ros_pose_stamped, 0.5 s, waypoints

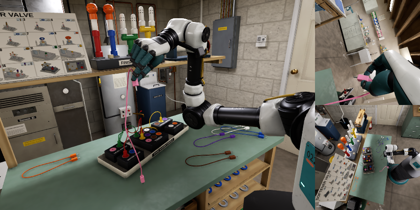R 455 -174 461, 58 27 -77, 5 93 36, 2, tips 14 36 125, 16 60 125, 7 46 62, -10 44 55, -22 42 50. Base. Camera 284 299 547, 23 -92 -32, -97 -22 -6
pose: {position: {x: 0.4554, y: -0.1744, z: 0.4607}, orientation: {x: 0.078, y: 0.938, z: 0.167, w: 0.292}}
gripper: {position: 0.0020}
thumb: {thumb_x: 0.0141, thumb_y: 0.0358, thumb_z: 0.1245}
index: {index_x: 0.0155, index_y: 0.0599, index_z: 0.1254}
middle: {middle_x: 0.0068, middle_y: 0.0457, middle_z: 0.0622}
ring: {ring_x: -0.0103, ring_y: 0.0436, ring_z: 0.0553}
little: {little_x: -0.0218, little_y: 0.0418, little_z: 0.0504}
base: {forward: 0.0000, left: 0.0000, turn_left: 0.000}

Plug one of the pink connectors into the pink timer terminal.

pose: {position: {x: 0.4544, y: -0.1719, z: 0.4452}, orientation: {x: 0.076, y: 0.938, z: 0.170, w: 0.292}}
gripper: {position: 0.0000}
thumb: {thumb_x: 0.0151, thumb_y: 0.0438, thumb_z: 0.1225}
index: {index_x: 0.0166, index_y: 0.0519, index_z: 0.1234}
middle: {middle_x: 0.0068, middle_y: 0.0447, middle_z: 0.0631}
ring: {ring_x: -0.0102, ring_y: 0.0427, ring_z: 0.0574}
little: {little_x: -0.0211, little_y: 0.0408, little_z: 0.0522}
base: {forward: -0.0001, left: -0.0002, turn_left: 0.000}
